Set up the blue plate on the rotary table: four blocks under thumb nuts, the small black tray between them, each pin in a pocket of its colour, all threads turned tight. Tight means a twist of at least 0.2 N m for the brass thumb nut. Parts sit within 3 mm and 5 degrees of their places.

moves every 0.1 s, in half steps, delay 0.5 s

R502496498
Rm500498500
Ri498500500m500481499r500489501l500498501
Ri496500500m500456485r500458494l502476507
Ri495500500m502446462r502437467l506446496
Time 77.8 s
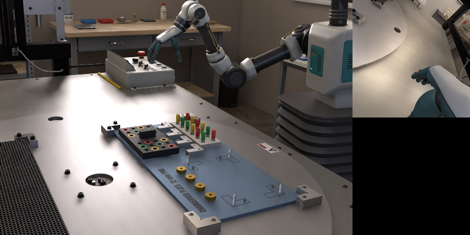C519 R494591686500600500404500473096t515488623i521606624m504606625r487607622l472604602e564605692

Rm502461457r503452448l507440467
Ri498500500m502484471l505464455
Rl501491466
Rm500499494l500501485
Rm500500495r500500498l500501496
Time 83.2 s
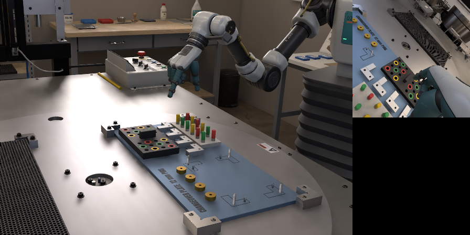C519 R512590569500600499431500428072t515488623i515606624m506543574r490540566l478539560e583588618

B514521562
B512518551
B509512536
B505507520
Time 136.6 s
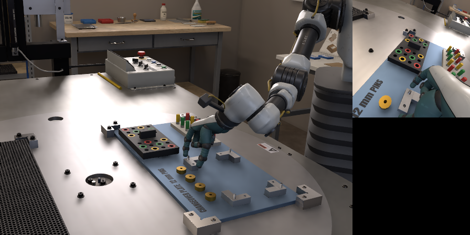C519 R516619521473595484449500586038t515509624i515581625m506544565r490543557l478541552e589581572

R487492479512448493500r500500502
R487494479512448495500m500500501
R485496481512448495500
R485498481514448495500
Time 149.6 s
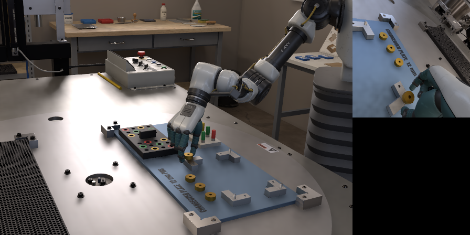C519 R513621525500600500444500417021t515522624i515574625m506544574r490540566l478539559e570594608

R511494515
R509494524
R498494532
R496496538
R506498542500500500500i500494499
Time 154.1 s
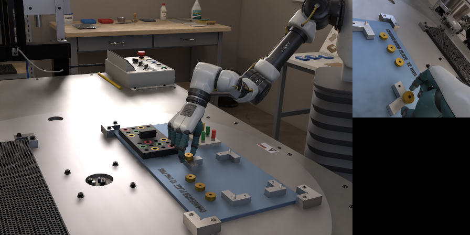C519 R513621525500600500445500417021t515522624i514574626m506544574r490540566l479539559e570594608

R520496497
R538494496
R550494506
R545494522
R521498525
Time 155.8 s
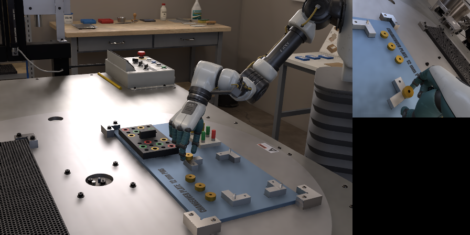C519 R513620529500600500445500417023t515522624i515577626m506544574r490540566l479539559e569594614

R518498461i500499500
R519498475
hold
hold
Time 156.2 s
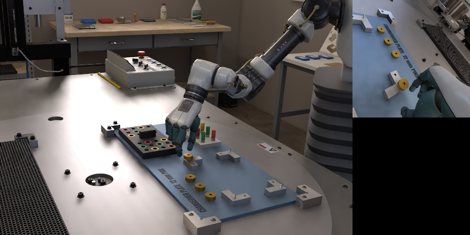C519 R511620530500600500445500417020t515522624i514572625m506543574r490540566l479539559e567593615

hold
hold
R504496500500480500500
R504496500500458500500
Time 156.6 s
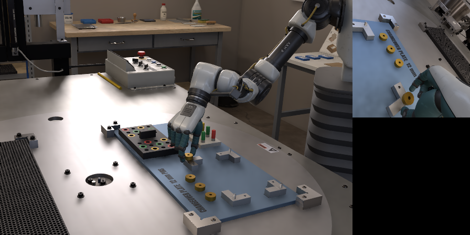C519 R513620524500600500445500417020t515522624i515572625m506543574r490540566l479539559e570594608

R502494502500446500500
R502496504500446500500
R502496502500446500500
R504496502498448500500
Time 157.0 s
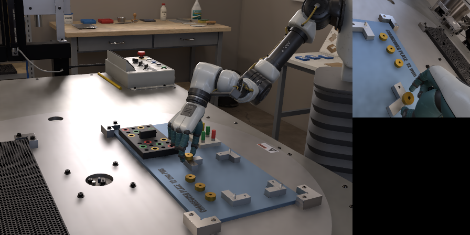C519 R513621524500600500448500415020t515522624i515572625m506543574r490540566l479539559e570593609

R502494500498464500500
hold
hold
R504496502
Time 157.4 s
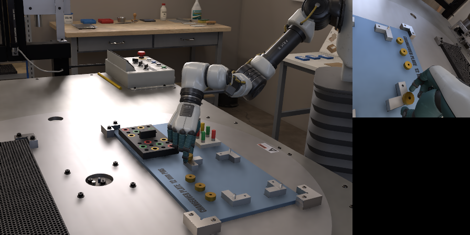C519 R513621524500600500481500402020t515522624i515572625m506543574r490540566l479539559e564589610

hold
R504496502500504500500t500504500i500495500
R502496502500508500500
R502496502500508500500i500495500
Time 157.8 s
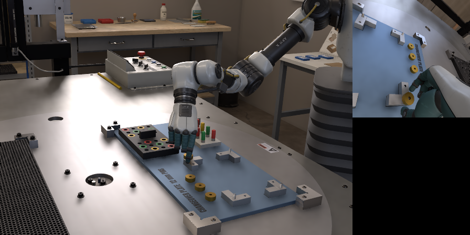C519 R513620524500600500497500400020t515522624i515572625m506543574r490540566l479539559e563586609

Rt500503500i500495500
Ri500495500
Rt500503500i501494500
Rt500503501i500500499
Rt500501500i500500499
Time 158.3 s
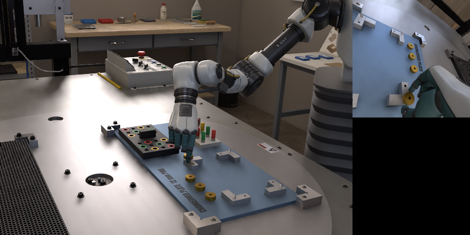C519 R513620524500600500494500400015t515525624i515568625m506543574r490540566l479539559e563587609

R504498502500508500500t501510497i502486496m500500499r500500499
R502496500500524500500t502521492i504474491m500500497r500500497l500500498
R502496500500536500500t503530488i506466486l501500497
R502496502500542500500i506468486m500500497r500500497
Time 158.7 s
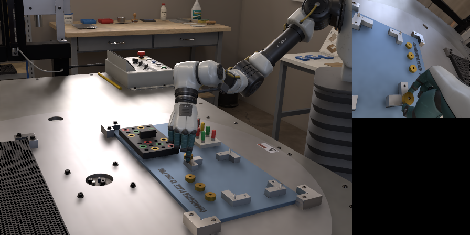C519 R513620524500600500493500400011t515528625i515565625m506544574r490540566l479539559e563587609

R502496502500542500500t505530488i506470486m500500497r500500497l501501497
R502496504502542500500m500500497r500500497
R502496502502542502500t508531488m500500497r500500497l500500498
R502496502502542502500m500500497r500501497l500500498
R502496502500540500500
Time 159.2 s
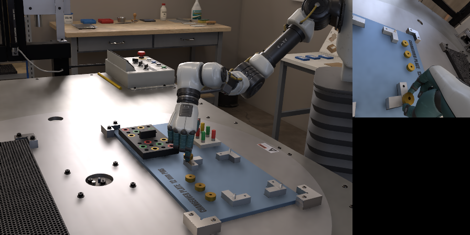C519 R513620524500600499477499403008t513529624i516562625m506544571r490540563l479539557e565590610

R502496502500534500500t507531487m500500497r500501498l500501498
R502496502500530500500
R502496502500528502500
R502496502500528500500m500501498r500501499l500501499
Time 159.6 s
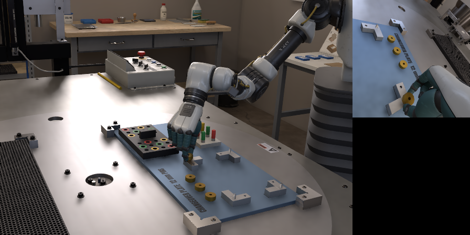C519 R513620524500600500454500411008t513529624i516562625m506544568r490540560l479540554e568592609

R502496502502526500500
R502496502502526500500
R502496502500528502500r499501499l500501500
R502496502500528502500
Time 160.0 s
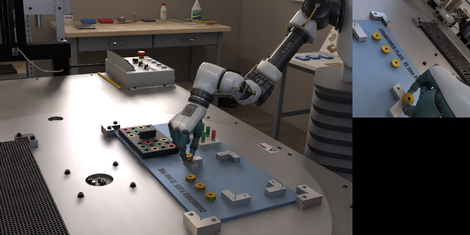C519 R513620524500600500434500425009t514529624i516562625m506544564r490541557l479540552e572595607

R502496502500528500500
R502496502500524500500
R502496502500516500500t509531487r500501500
R502496504502510500500
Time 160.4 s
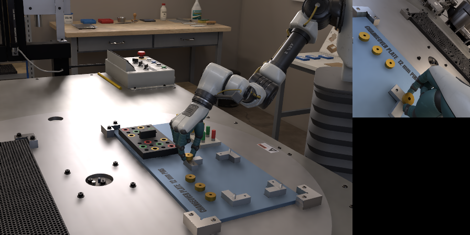C519 R513620524500600500420500439009t513529624i516562625m506545562r490542556l478541551e576596602

R502496504502508500500t511531487i505471487
R502496504500508500500
R502496502500508500500
R502496502500508500500
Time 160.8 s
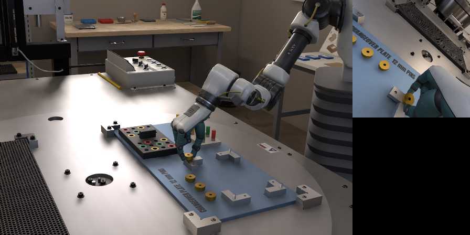C519 R513620524500600499412500453009t511529624i516561625m506545562r490542556l478542551e578596599

R504496502500508500500t512531487
R504496502500506500500
R502496502500506500500
R502496502500508500500
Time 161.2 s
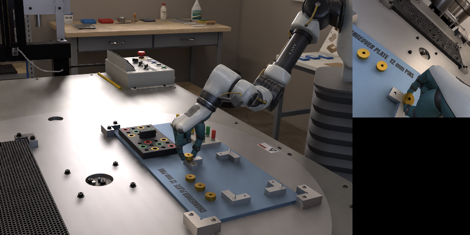C519 R513620524500600500410500457009t512529624i517562625m506545562r490543556l478542551e579596599

R502496502500508500500
R502496502500508500500
R502496502500508500500t512532487
R502496502500508500500
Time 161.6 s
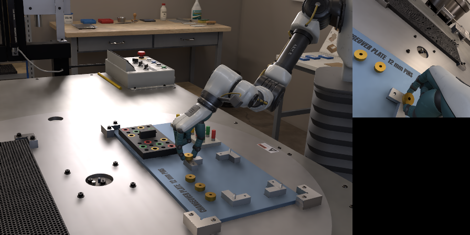C519 R513620524500600500408500461009t512529624i517562625m506545562r490543556l478542551e579596598

R504496502502508500500t513532486
R504496502502508500500
R504496502500508500500
R502496502500510500500
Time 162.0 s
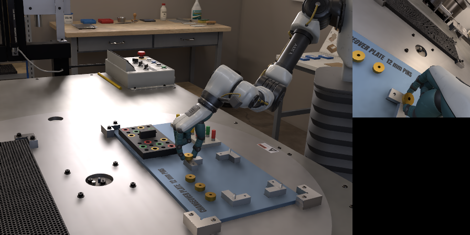C519 R513620524500600500406500465009t513529624i517562625m506545562r490543556l478542551e580596597

R502496502500510500500
R502496502500508500500
R502496502500508500500t514532486i504471487
R502496502500508500500
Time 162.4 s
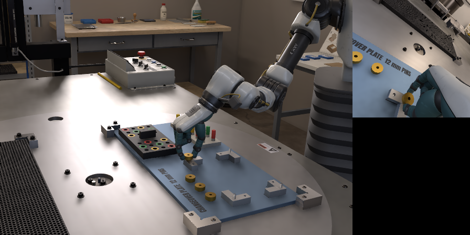C519 R513620524500600500405500470009t513529624i517562625m506545562r490543556l478542551e581595595

R504496502500508500500
R504496502500508500500
R502496500500510500500
R502496500500510500500
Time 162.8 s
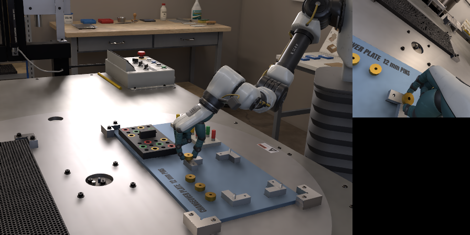C519 R513620524500600500403500474009t513529624i517562625m506545562r490543556l478542551e581595595

R502496502500508500500
R502496502500508500500
R502496500500508500500t514532485i504472487
R502496502500498500500
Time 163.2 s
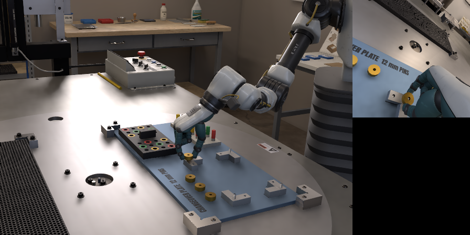C519 R513620524500600500402500478009t514529624i517562626m506545562r490543556l478542551e582595593

hold
R502496502500498500500
hold
Rt514532486
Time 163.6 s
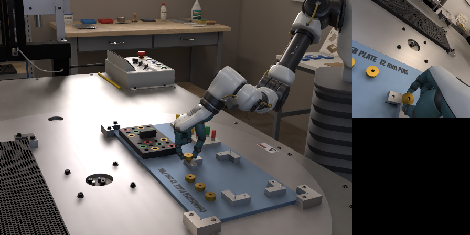C519 R513620524500600500401500483009t514529624i517562626m506545562r490543556l478542551e582594592

Rt512525492i503479492
Rt504509498i500492498
Rt500499500i500501500
Rt500497500i499503500
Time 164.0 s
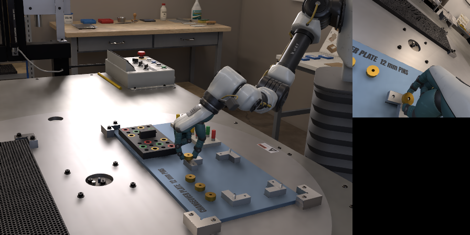C519 R513620525500600500402500481010t515529624i517562625m506545562r490543556l478542551e582595593

Rt501496500i500505500
Rt501494500i499508500m500499505r500498503l501498503
Rt501496500m500499506r500497504l500499503
Rt501498500m500500507r500498506l500499504
Rt500501500m500500506l500499502
Rt500501500m500500505l500500502
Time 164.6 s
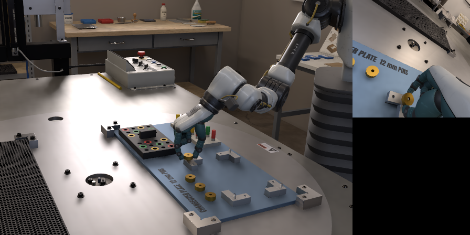C519 R513621525500600500402500482015t514525624i516565626m506545562r490543556l478542551e582595593

R504492500r500500502l500500502
R504478496m500500502r500500502
R503464488500494500500r500500502l500500502
R504464466500476500500r500500502l501500501
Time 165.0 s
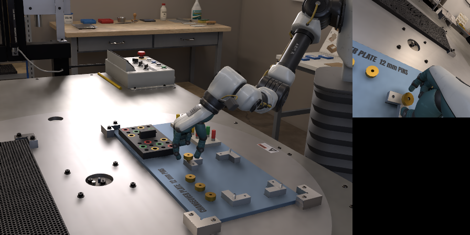C519 R513620525500600500402500482021t515521624i516572626m506544569r490540562l478541555e582595593

R505474444500456500500l501500501
R505486428500446500500
R506494424500442502500l500499501
R508500424498442502500
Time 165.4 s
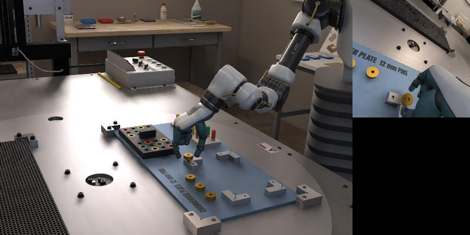C519 R513617523500600500402500481021t515522624i516572626m506544574r490540565l478540558e582594591

R507506430498446500500
R504516452498460500500
R501524472498476500500
R502520490
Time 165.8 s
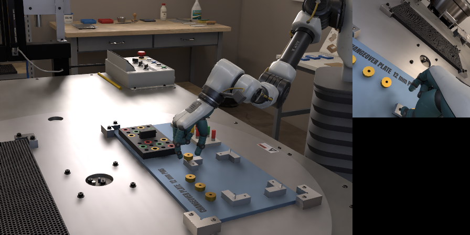C519 R513615513501600501411501455021t515522624i516572626m506544574r490540566l479540558e581590587

R502506498500496502500
hold
R504496502500500500500
hold
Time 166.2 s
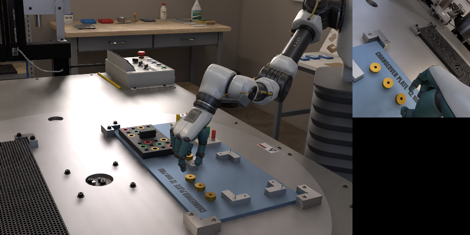C519 R514617501500600500429500429021t515522624i516572626m506544574r490540566l478539559e580583580

hold
R502506502
R504516504498498500500
R504522504
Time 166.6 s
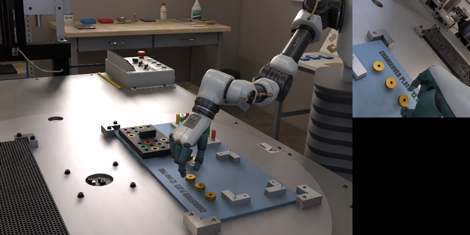C519 R514619500500600500432500427021t515522624i516572626m506544574r490540566l478539559e580583580

R504518502
R504510502
R504504502
hold
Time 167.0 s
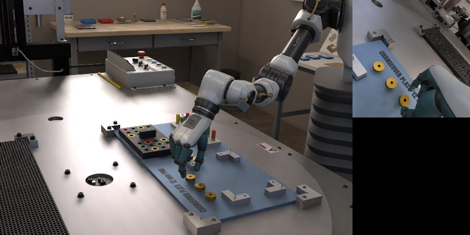C519 R514621500500600500432500427021t515522624i516572626m506544574r490540566l478539559e580583580

hold
Rt500504500i499494499
hold
Rt500504500i500495500
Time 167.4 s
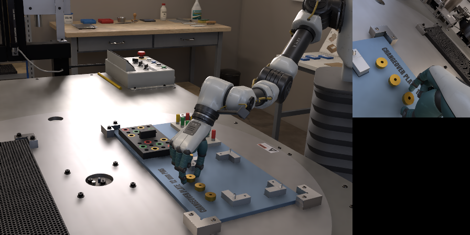C519 R514624500500600499432500427021t515522624i516572626m506544574r490540566l478539559e580584581

Rt500503500i500496500
Rt500503500i500496500
Rt500503500i500495500
Rt500499500i500499500
Rt500504499i501495499m500500499r500500499l501500500
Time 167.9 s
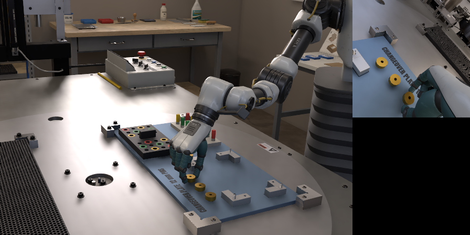C519 R514624500500600499432500427014t515526624i515567625m506544574r490540566l478539559e580584581

Rt501510498i502490497m500500497r500500497l501500498
Rt501515496i502487496
R502488500m500500497r500500497l501500497
R502474500t501515496i502486496m500500497r500500497
R508458508500494502500t501514496m500500497r500500497l501500498
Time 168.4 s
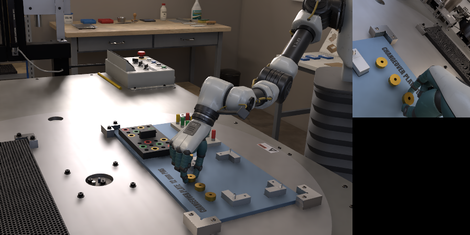C519 R514624500500600499432500427012t515527624i515564626m506544574r490540566l478539559e580584581

R521448525500484502500m500500497r500500497l500500498
R536454548500474500500m500500497l500500498
R551470569500464498500m500500497r500501497l500500498
R564488583500458498500
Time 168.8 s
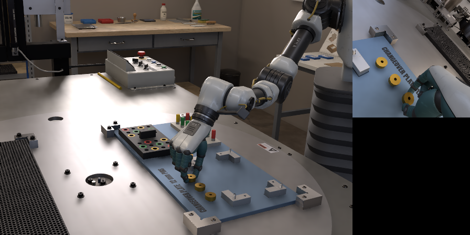C519 R514624500501600499432500427009t515529624i515563625m507544570r490540563l479539556e580584581

R570496589500454498500m500500497r500501498l500501498
R570498589500454500500
R570498589500454498500
R568498585500456498500t502514496m500501499r500501499l500501499
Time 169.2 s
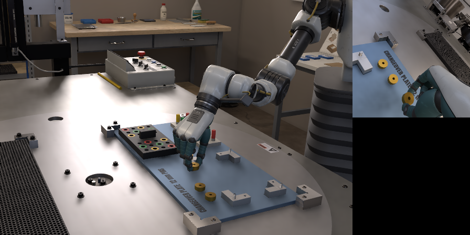C519 R518616506500600499441499419009t515529624i516563626m507544566r490540559l479540554e578590590

R564496581500460498500
R555500569502468498500
R542504550502478496500r499502499
R527506527
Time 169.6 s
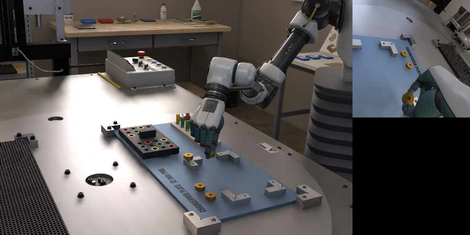C519 R531615522499600499467499406009t515529624i516563626m507544563r490541557l478540552e572597614

R514504511500496498500
hold
hold
hold
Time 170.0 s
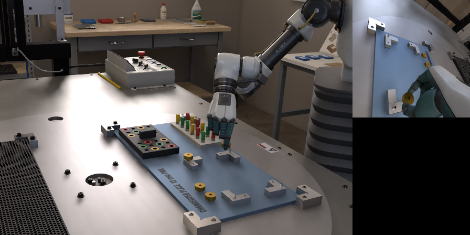C519 R542615537499600499491499400010t516529624i516563626m507545563r490542556l478541551e565593635

hold
hold
hold
R502496498
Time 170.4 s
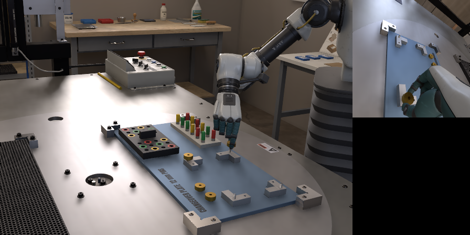C519 R544617539501600499494499400010t516529624i516563626m507545563r490543556l478541551e564592638

hold
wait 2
R502498500
R500498498
R498500498
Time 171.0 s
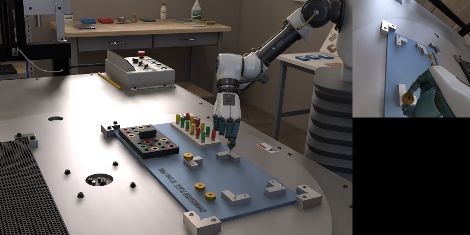C519 R544616539501600500494500400010t516529624i516563626m507545563r490543556l478541551e564592637

R500502498
R502506500
R504508500
R502506500
R502506500
R502504500
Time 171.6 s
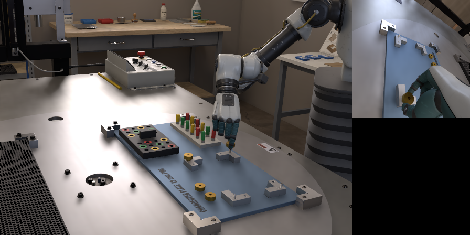C519 R543617539501600500494500400010t516529624i516563626m507545563r490543556l478541551e564592637

hold
hold
Rt501510498i501489497
Rt500503499i500496499
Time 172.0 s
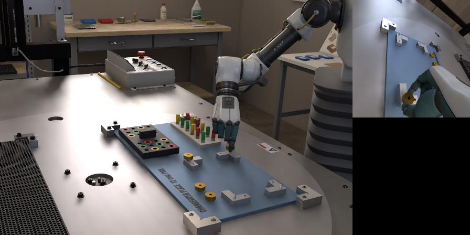C519 R543619539501600500494500400010t516529624i516563626m507545563r490543556l478541551e565593637

Rt500499500i500501500
Rt500497500i500503500
Rt500495500i500505500
Rt500493500i500508500m500499505r500498504l500499504
Rt500497500i500505500m500499506l500499503
Rm500500506r500498507l501498505
R502498500m499500506r500500504l501500503
R504498508m499500505r500500504l500500503
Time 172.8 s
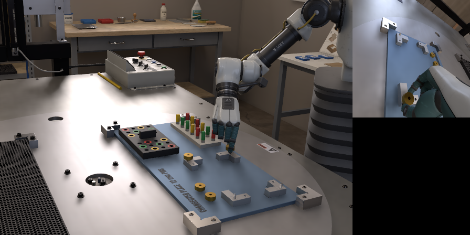C519 R543619539501600500494500400014t515527624i515566626m507545563r490543556l478541551e565593637

R501500518500500502500m500499504l500500502
R491498524m500500502r500500502
R481498525r500500502l501500501
R480498533l501500501
